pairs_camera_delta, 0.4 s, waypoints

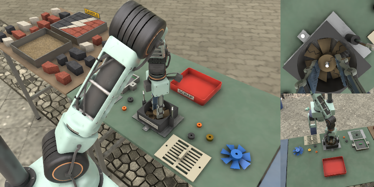R 73 68 1039, 5 74 68, 31 63 -71, 37. Base. Camera 812, -6 -73 -68

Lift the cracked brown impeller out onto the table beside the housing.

position x=-3 y=-44 z=-41 rotation rx=+0.2 ry=+0.4 rz=+0.3 grip=-8
